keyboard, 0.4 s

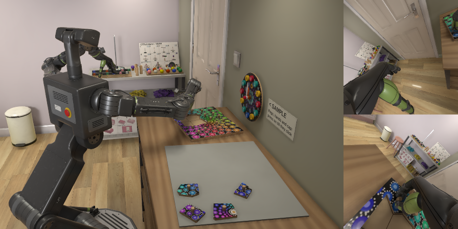R 58 713 1673, -1 100 -1, -49 1 87, 7, tips 15 35 124, 23 57 125, 6 57 125, -10 42 59, -22 41 53. L -394 514 1800, 0 100 0, -64 0 -77, 96, tips 15 12 123, 21 -106 124, 4 -106 125, -13 -107 122, -28 -104 102. Base. Camera 748, 0 40 92, 100 0 0

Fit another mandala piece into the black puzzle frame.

R> z19 thumb 0 -11 0 index 0 10 0 middle 0 10 0 ring 0 -1 2 little 0 -1 2
